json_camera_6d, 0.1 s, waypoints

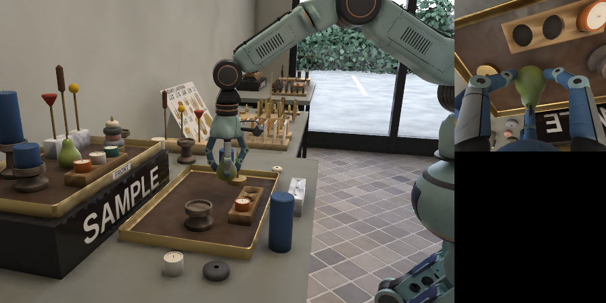R -1 45 1002, 0 96 30, -85 15 -51, 48, tips 0 -32 146, 28 16 146, -28 16 146. Base. Camera 428, 1 -96 -29
{"arm": {"position": [-0.001, 0.045, 1.002], "rotation": [0.529, 0.251, -0.810, -0.849, 0.154, -0.506], "gripper": 0.048, "thumb": [0.000, -0.032, 0.146], "index": [0.028, 0.016, 0.146], "middle": [-0.028, 0.016, 0.146]}, "base": [0.000, 0.000, 0.000]}

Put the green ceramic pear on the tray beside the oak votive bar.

{"arm": {"position": [-0.036, 0.092, 0.985], "rotation": [0.529, 0.252, -0.811, -0.849, 0.149, -0.507], "gripper": 0.034, "thumb": [0.000, -0.019, 0.142], "index": [0.011, 0.007, 0.140], "middle": [-0.011, 0.006, 0.140]}, "base": [0.000, 0.000, 0.000]}
